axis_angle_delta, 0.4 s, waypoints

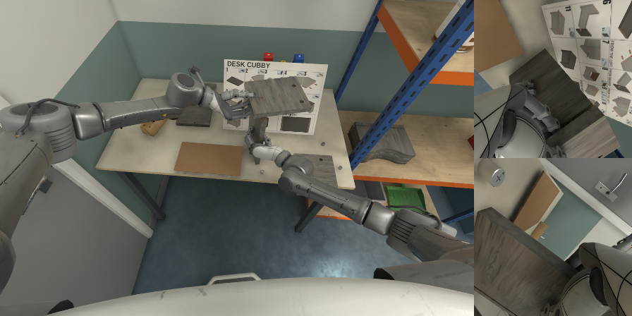R 678 -128 929, 100 8 0, -8 100 0, 11, tips 16 34 134, 25 61 135, 8 61 135, -11 61 131. L 689 -107 1087, 9 -99 12, -1 12 99, 11, tips 16 -33 134, 25 -60 135, 7 -60 135, -11 -60 131. Base. Head -5 56. Camera 128 -7 1585, 55 -5 -83, -9 -100 0

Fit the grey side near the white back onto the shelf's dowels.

right position: -0.1 0.0 -0.1; rotation: 0.74 -0.67 -0.02 0.7; gripper: 0.1; thumb: 0.2 5.6 -3.5; index: -0.7 -3.4 -2.0; middle: -0.3 -1.6 -0.9; ring: 0.0 -1.0 -0.4
left position: 0.0 0.0 -1.2; rotation: -0.88 -0.27 0.39 0.4; gripper: 0.0; thumb: 0.5 -5.6 -3.6; index: -0.7 3.4 -2.1; middle: -0.1 1.2 -0.6; ring: 0.0 0.8 -0.4
base: 0.0 0.0 0.0
